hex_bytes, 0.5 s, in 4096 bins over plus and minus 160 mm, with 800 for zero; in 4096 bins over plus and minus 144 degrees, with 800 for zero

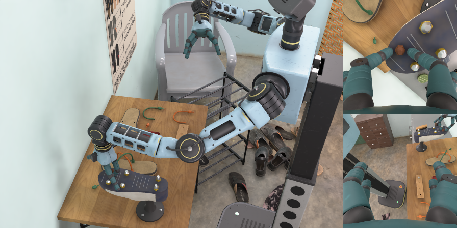R 127 923 1419, -1 51 -86, -97 19 13, 112, tips 19 -66 131, 19 66 131, -19 66 131, -19 -66 131. L -230 1158 985, 0 100 0, 64 0 -77, 24, tips 18 20 131, 19 -20 131, -19 -94 113, -19 94 113. Base. Camera 1341, 0 66 75, 100 0 0

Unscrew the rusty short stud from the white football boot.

8008008008008008000008008008008008008008008008008008008008807267F9801800B86C85800800800800800800800800800800800800800800800
